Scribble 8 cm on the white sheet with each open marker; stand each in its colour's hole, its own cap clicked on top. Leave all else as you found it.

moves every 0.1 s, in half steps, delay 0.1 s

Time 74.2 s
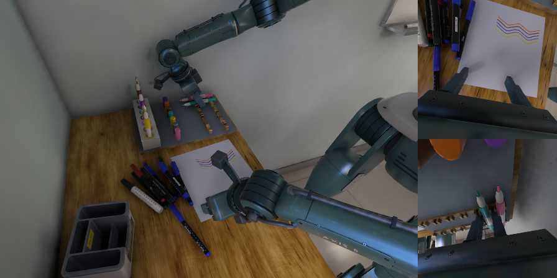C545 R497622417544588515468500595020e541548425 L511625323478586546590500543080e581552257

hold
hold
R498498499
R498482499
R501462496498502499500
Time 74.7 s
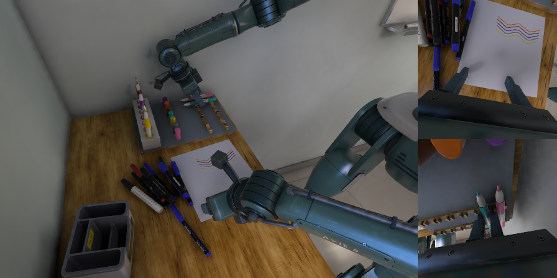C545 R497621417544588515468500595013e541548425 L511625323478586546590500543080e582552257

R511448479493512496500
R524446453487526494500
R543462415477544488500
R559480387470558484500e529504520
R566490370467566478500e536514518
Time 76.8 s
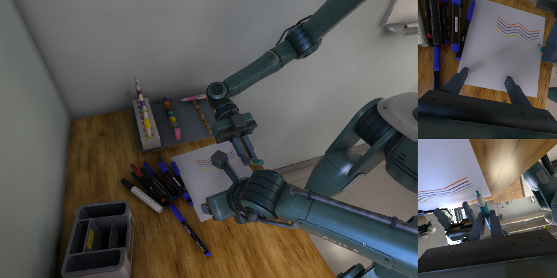C545 R530614344539534415591500542013e571568422 L511625323478586546590500543080e581552257

R499512497
R490510486
R481508475
R477506469
R474504470 L503516499
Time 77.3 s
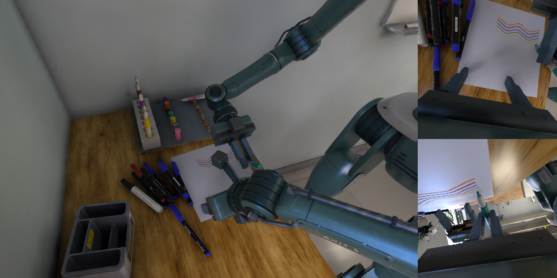C545 R528616342539535415591500542013e569569419 L511625323478586546590500543080e581552257

R470502482
R464504494 L503514499
R460504501
R461504502
R467504491
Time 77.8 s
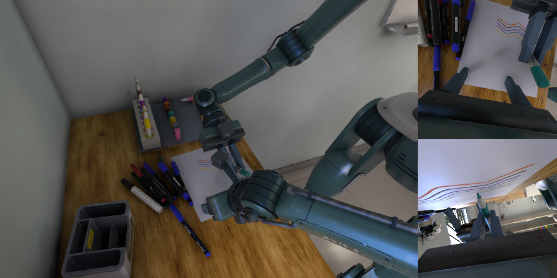C545 R520616338539534414591500541013e563570413 L511625323478586546590500543080e581552257

R472506478
R475504468500498500500
R475504468
R471504480
R466504495
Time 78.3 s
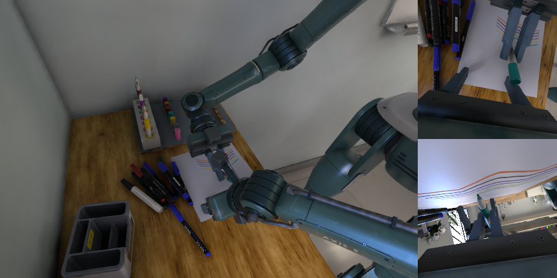C545 R513617333539534415591500542013e556570406 L511625323478586546590500543080e581552257

R461504504
R463504504 L503516499
R474504502
hold
hold
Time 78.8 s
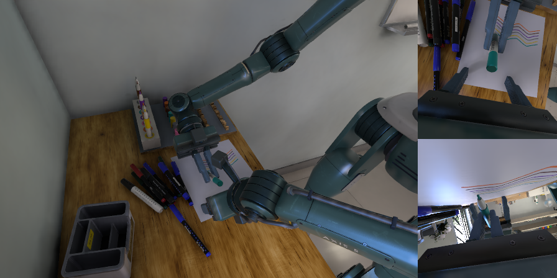C545 R505617332539534415591500542013e549568401 L511625323478586546590500543080e581552257

hold
R499484502499500502500
R496464505500500506500
R487460519503496522500
R477470537506494540500 L503514499
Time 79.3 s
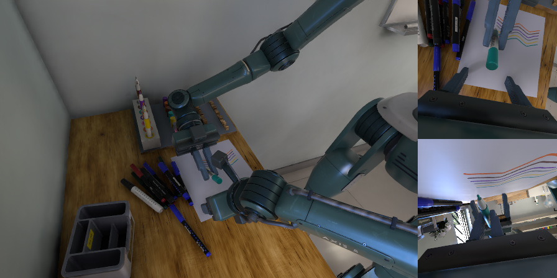C545 R504612333538536415591504542013e550568405 L511625323478586546590500543080e582552257

R470482551507490555500
R467492561509488566500
R461496565509488573500
R461496567511488575500
R458494568513486576500
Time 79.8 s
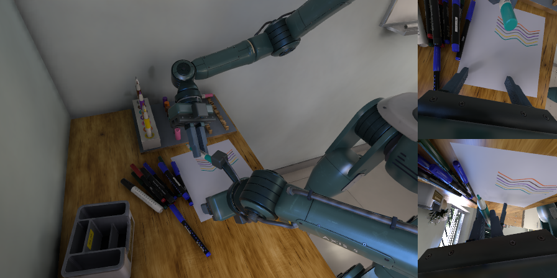C545 R497608346521558421575542551013e554564417 L511625323478586546590500543080e581552257

R458492568515486575500
R455490571520484572500
R453488573525484570500
R449486578530482569500
R451484578535482565500
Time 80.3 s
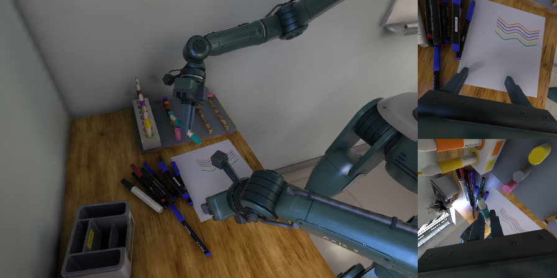C545 R486606364486573433528568568013e562557431 L511625323478586546590500543080e582552257

R448482580543482561500
R446482581548482558500
R446480581551482555500
R444478580554484554500
R441480571550486553500
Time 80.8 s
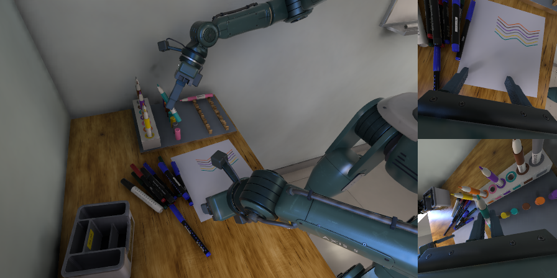C545 R473601385454578458483539590013e565548441 L511625323478586546590500543080e582552257

R435486556540490549500
R430500527524494542500
R431512498506498532500
R444516484497500522500
R461514485495502515500
